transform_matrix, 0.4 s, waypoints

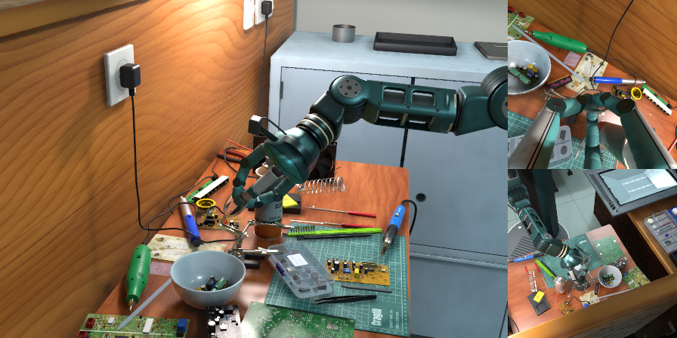R 402 507 110, 43 54 -72, 73 -68 -8, 0, tips 0 -7 151, 5 3 152, -11 6 152. Camera -385 988 563, 77 -49 -40, -53 -85 3
matrix: 0.539 0.726 0.427 0.402 0.490 -0.683 0.542 0.507 0.685 -0.084 -0.724 0.110; gripper: 0.000; thumb: 0.000 -0.007 0.151; index: 0.005 0.003 0.152; middle: -0.011 0.006 0.152

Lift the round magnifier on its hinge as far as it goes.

matrix: 0.558 0.724 0.405 0.402 0.605 -0.689 0.399 0.519 0.568 0.022 -0.823 0.118; gripper: 0.015; thumb: 0.000 0.011 0.140; index: -0.018 -0.010 0.133; middle: 0.015 -0.008 0.134
